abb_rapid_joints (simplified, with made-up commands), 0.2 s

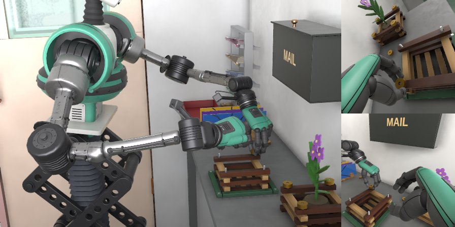R joints -6 54 18 104 118 -59 -30, 454 -297 212, 7 70 -71, 84 34 43, 32, tips 15 23 125, 24 71 126, 6 70 125, -10 40 66, -22 39 59. L joints 65 20 -69 79 64 -56 -9, 546 -49 88, 0 1 -100, -49 87 1, 18, tips 15 -30 124, 23 -64 125, 6 -63 125, -10 -41 57, -22 -41 52. Torso joints 249. Base. Camera 402 -1432 641, -8 95 -29, 100 8 -4
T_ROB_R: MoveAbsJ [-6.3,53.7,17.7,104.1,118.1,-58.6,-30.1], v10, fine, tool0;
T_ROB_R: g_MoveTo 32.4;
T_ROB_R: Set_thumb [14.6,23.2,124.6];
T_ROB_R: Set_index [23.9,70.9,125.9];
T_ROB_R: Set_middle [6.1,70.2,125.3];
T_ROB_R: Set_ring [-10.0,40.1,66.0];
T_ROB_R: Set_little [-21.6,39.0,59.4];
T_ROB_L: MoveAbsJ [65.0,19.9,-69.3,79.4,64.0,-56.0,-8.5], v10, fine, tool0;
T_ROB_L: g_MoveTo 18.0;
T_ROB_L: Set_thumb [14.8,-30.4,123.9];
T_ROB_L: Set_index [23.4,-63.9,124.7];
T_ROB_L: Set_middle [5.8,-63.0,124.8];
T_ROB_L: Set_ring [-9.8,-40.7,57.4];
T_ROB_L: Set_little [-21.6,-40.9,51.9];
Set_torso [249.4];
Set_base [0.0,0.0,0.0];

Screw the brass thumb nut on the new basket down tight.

T_ROB_R: g_MoveTo 32.6;
T_ROB_R: Set_thumb [14.8,23.2,124.6];
T_ROB_R: Set_index [23.9,71.1,125.9];
T_ROB_R: Set_middle [6.0,69.8,125.3];
T_ROB_R: Set_ring [-10.0,40.0,65.3];
T_ROB_R: Set_little [-21.3,38.9,59.5];
T_ROB_L: MoveAbsJ [66.8,16.0,-67.2,68.6,81.0,-61.2,-39.6], v300, fine, tool0;
T_ROB_L: g_MoveTo 3.3;
T_ROB_L: Set_thumb [15.3,-40.0,121.2];
T_ROB_L: Set_index [22.7,-59.1,123.5];
T_ROB_L: Set_middle [5.8,-58.6,123.5];
T_ROB_L: Set_ring [-9.9,-40.9,57.2];
T_ROB_L: Set_little [-21.5,-41.9,51.0];
Set_base [-0.1,-0.1,0.0];
